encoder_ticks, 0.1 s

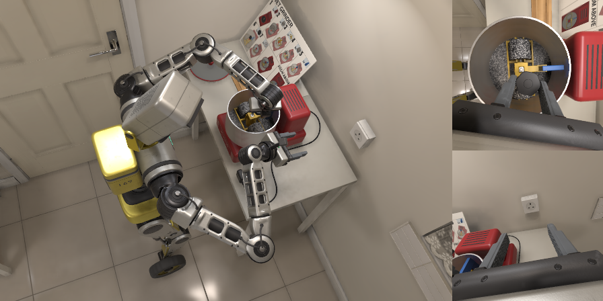R joints 74 51 -63 131 -155 83 69, 520 -173 332, 94 3 -33, 3 -100 -1, 70. L joints 111 5 -103 73 -80 101 138, 489 41 257, 10 33 -94, 96 -29 0, 41. Torso joints 469. Base. Camera -37 -620 1491, 24 39 -89, 92 -39 7
2889,2631,1332,3535,283,2990,2832,70,3311,2102,877,2880,1135,3195,3616,41,469,0,0,2048

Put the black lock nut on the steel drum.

2889,2631,1332,3535,283,2990,2832,70,3304,2139,868,2935,1126,3180,3634,31,469,0,0,2048
